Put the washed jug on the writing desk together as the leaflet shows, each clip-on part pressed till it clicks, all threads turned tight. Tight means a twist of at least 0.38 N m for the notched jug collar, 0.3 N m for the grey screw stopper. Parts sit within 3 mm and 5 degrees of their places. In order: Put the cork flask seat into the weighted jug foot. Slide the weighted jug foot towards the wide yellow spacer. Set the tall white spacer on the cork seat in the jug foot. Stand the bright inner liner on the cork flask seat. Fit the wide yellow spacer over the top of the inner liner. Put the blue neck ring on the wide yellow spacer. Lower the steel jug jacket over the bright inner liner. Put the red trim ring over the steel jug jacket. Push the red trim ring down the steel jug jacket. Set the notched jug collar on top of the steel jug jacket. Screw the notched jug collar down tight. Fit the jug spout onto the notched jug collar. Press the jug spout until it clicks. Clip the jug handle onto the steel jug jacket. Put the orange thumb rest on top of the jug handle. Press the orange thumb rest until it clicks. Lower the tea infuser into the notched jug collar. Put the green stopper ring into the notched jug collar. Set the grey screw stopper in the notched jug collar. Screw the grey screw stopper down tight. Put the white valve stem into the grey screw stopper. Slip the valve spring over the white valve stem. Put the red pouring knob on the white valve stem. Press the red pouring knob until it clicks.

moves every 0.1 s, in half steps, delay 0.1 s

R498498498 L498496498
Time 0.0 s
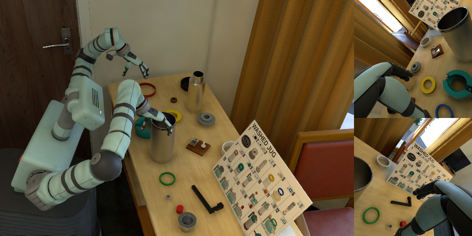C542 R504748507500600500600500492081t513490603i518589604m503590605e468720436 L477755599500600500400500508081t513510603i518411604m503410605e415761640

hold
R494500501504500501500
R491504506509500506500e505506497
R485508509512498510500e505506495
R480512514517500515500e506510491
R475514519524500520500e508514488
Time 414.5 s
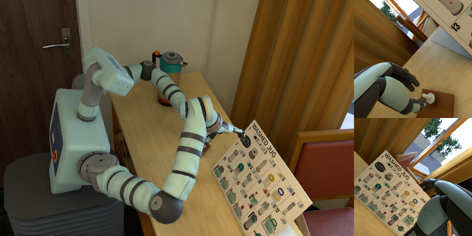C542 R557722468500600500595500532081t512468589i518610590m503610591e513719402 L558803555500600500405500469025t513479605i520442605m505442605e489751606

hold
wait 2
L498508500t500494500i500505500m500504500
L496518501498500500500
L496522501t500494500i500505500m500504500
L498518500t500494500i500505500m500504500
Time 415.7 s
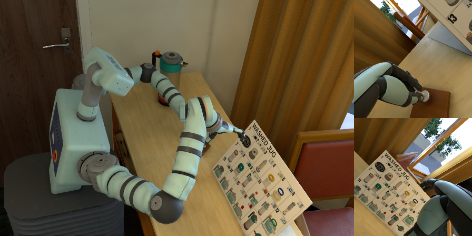C542 R557722468500600500595500532081t512468589i518610590m503610591e513719402 L558808555500600500405500469002t513467605i520453606m505452605e489755606

Li500504500m500501500
Lt500493498i499502499m500501499
Li499500499
Lt500492498i499503499m500504499
Li500500499
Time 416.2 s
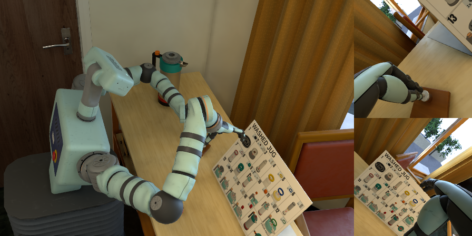C542 R557722468500600500595500532081t512468589i518610590m503610591e513719402 L558808555500600499405500469000t512464605i519458605m505452606e489755606

hold
hold
hold
Lt502495499i500499500
L498492500
L498480500t502494498
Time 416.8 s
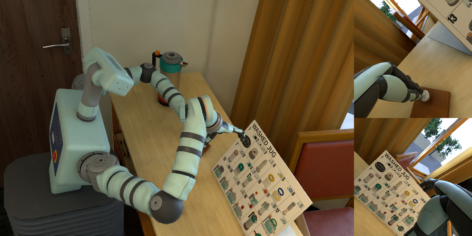C542 R557722468500600500595500532081t512468589i518610590m503610591e513719402 L558808555500600500405500469000t511464605i519460605m506452606e489755606

L498470500m500504498
L498468500
L496476501
L496488501
hold
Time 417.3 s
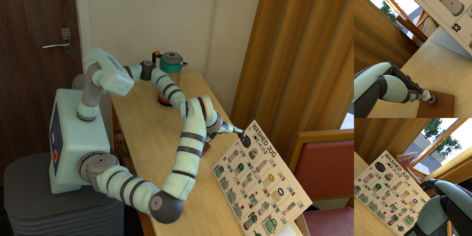C542 R557722468500600500595500532081t512468589i518610590m503610591e513719402 L558802555500600499405500469000t511464605i519460605m506453606e489751607

hold
L495490507500502500500
L491482516500504500500
L484466530502506500500
L478448545502508500500
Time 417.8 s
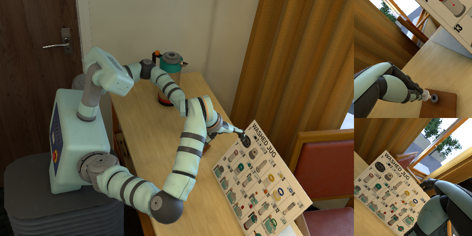C542 R557722468500600500595500532081t512468589i518610590m503610591e513719402 L557800557500600500405500470000t511464605i519460605m506453606e487750608

L475432558500510500500
L472424565500510500500
L471422569502508500500
L471420569502508500500
L471420567502508500500
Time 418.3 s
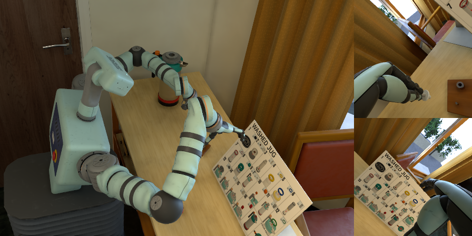C542 R557722468500600500595500532081t512468589i518610590m503610591e513719402 L551783572501600501402501478000t511464605i519460605m506453606e475741621

L471422567500506500500
L471424569500504500500
L469424569502502500500
L467426572
L467430572502500500500
